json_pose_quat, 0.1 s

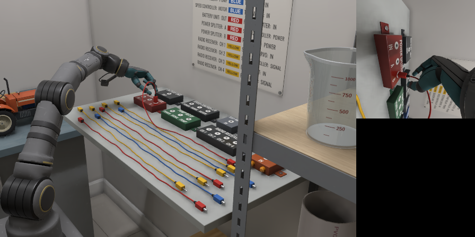R 576 222 71, 25 -69 -68, 97 22 14, 10, tips 11 24 104, 13 56 106, 6 37 58. Base. Camera -134 -864 511, 56 73 -39, 80 -61 0
{"arm": {"position": [0.576, 0.222, 0.071], "rotation": [0.348, 0.594, 0.698, -0.197], "gripper": 0.010, "thumb": [0.011, 0.024, 0.104], "index": [0.013, 0.056, 0.106], "middle": [0.006, 0.037, 0.058]}, "base": [0.000, 0.000, 0.000]}

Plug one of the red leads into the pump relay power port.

{"arm": {"position": [0.567, 0.181, 0.095], "rotation": [0.341, 0.592, 0.702, -0.202], "thumb": [0.012, 0.024, 0.104], "middle": [0.005, 0.036, 0.060]}}
